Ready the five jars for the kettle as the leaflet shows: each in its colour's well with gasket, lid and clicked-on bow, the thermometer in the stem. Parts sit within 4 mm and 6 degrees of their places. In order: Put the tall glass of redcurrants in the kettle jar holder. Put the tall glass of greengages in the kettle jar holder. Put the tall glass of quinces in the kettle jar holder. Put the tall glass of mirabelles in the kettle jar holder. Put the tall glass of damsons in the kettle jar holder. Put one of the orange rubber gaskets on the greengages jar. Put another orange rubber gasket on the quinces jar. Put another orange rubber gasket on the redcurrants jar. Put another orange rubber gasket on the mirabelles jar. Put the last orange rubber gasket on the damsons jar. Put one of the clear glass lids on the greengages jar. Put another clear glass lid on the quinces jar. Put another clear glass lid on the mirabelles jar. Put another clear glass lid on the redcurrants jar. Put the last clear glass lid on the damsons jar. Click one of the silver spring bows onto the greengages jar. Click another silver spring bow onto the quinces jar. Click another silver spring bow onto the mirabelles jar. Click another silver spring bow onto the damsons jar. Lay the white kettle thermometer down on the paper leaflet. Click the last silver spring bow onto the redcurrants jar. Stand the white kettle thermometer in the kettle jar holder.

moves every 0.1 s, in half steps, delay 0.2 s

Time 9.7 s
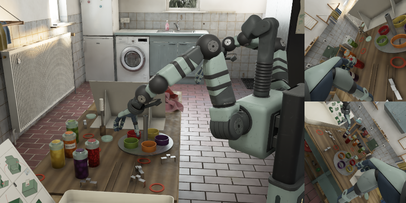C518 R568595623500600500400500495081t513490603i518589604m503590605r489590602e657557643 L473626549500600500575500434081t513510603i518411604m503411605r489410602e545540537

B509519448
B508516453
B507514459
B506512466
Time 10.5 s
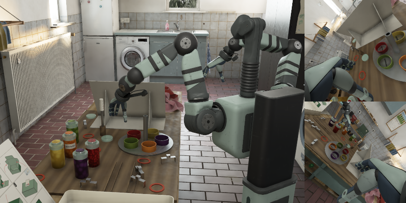C518 R575594631500600500403500522081t513490603i518589604m503590605r489590602e666557627 L464626584500600500554500416081t513510603i518411604m503411605r489410602e531540552

hold
hold
hold
hold
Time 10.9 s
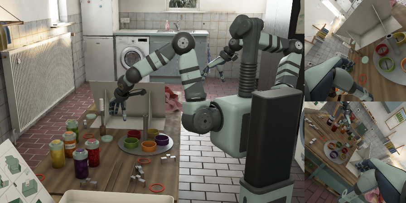C518 R575594631500600500403500524081t513490603i518589604m503590605r489590602e666557627 L463626586500600500553500415081t513510603i518411604m503411605r489410602e530540553

hold
hold
Li501500500r500506501
Lm501500500r500528499
Li502500500r501552479
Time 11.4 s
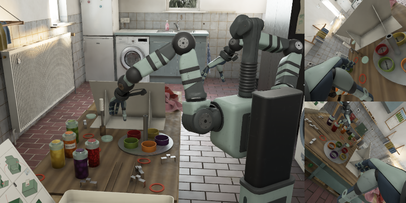C518 R575594631500600500403500524081t513490603i518589604m503590605r489590602e666557627 L463626586500600500553500415081t513510603i518411604m503411605r489411602e530540553

Lm502500500r502549457
Lr500528459
Lr500505475
Lr501501492
